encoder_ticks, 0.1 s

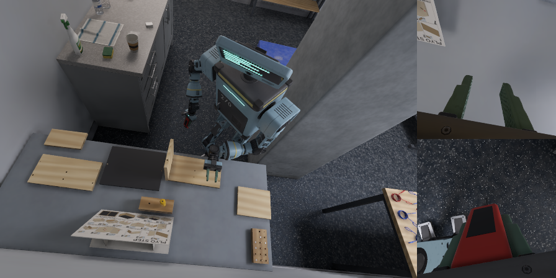R joints -3 49 -57 89 -8 -34 76, 129 -342 549, 26 1 -97, 0 -100 -1, 42. L joints 4 3 -31 99 77 75 93, 409 240 908, 71 69 18, -70 72 0, 40. Torso joints 494. Base. Camera 792 391 2058, -41 -28 -87, -76 63 15
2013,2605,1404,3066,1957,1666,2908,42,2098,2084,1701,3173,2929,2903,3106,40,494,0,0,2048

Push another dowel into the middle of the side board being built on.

2012,2606,1405,3068,1956,1665,2909,32,2087,2146,1711,3204,2963,2826,3052,23,494,0,0,2048
